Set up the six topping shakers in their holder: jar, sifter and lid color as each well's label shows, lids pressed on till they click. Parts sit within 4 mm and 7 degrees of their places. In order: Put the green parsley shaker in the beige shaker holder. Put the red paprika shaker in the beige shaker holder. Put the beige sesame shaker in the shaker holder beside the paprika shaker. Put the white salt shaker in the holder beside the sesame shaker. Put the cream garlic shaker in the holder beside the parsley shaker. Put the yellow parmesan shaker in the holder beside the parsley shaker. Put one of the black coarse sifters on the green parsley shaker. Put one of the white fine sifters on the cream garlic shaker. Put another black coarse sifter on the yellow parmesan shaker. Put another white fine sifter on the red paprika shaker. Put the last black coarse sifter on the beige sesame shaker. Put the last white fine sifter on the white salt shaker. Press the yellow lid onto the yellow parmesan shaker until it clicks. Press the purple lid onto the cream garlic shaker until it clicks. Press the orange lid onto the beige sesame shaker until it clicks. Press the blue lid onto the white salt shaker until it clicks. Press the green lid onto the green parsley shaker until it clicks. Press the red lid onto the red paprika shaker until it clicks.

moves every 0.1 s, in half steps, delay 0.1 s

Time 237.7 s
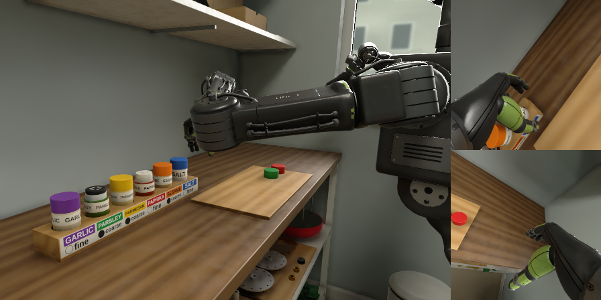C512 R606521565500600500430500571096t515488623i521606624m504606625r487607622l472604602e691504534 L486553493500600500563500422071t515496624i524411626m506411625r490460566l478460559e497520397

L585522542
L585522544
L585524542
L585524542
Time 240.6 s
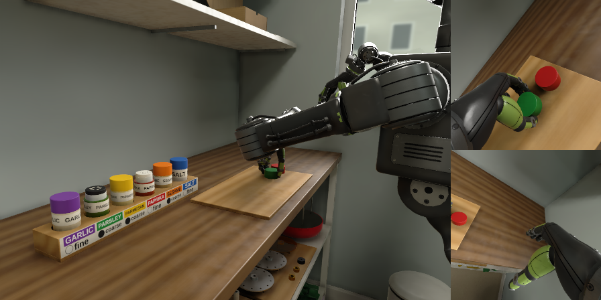C512 R606521565500600500430500571096t515488623i521606624m504606625r487607622l472604602e691504534 L542576523500600500563500422049t515488624i524425626m506423625r490460566l478460559e518533436

L470452470499500498500t502472495i498510498m500513497r500500497l501500498
L449452450497500499500t504458488i498517495m499519494
L433462437497500499500t504457486i498520495m499520493r500500497l501500497
L427470430497500497500t504458486i498523494m499522493r500500497
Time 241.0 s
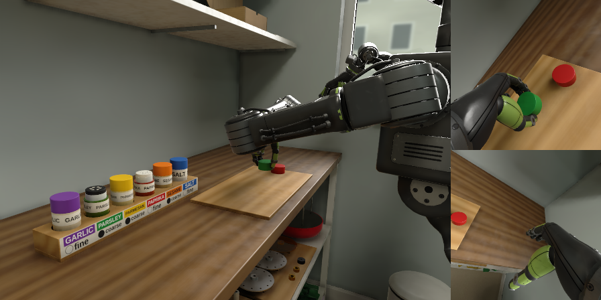C512 R606521565500600500430500571096t515488623i521606624m504606625r487607622l472604602e691504534 L534568516500600499563499422042t515483624i524425625m506426625r490460564l479460557e512529431

L426476428497500497500l501500498e455484425
L426478428497500497500t503459486r500500497l500500498e458478422
L427478430t503458485l500500498
L424478429497500497500
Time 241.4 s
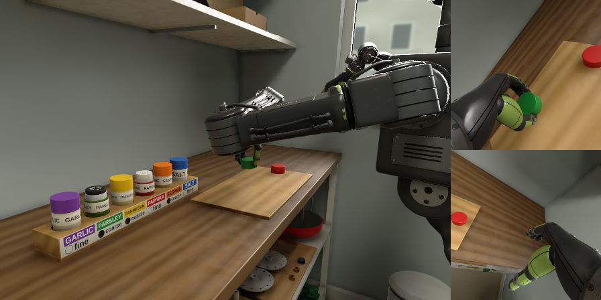C512 R606521565500600500430500571096t515488623i521606624m504606625r487607622l472604602e691504534 L517563500503600497563496422041t515483624i524427625m505427625r490460560l479460555e502526414

L426480428495500498500i498521494r500499497l500499498
L426480428
L424480429497500499500
L424478429497500497500r500499499l500499498
